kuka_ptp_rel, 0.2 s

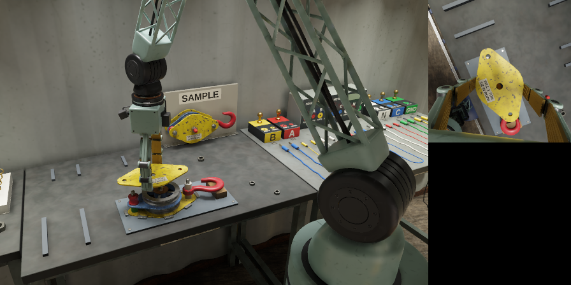R joints 64 30 123 0 25 -36, 299 -562 122, 1 -2 -100, -47 -88 1, 135. Torso joints 147. Camera 520 376 694, -38 -82 -44, -91 42 1

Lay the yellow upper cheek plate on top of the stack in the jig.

PTP_REL {A1 0.36, A2 -0.49, A3 2.28, A4 -0.03, A5 -1.77, A6 -0.32}
GRIP(121.6)
